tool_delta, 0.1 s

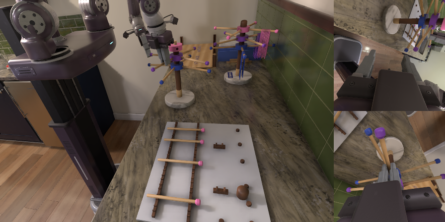R -35 273 759, 12 98 15, -78 0 62, 8. L -137 304 1034, 28 64 -71, 3 -75 -66, 66. Base. Camera 508, -6 57 82, 99 11 0

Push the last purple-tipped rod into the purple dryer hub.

R497500500500500500492 L500500500 B500500500
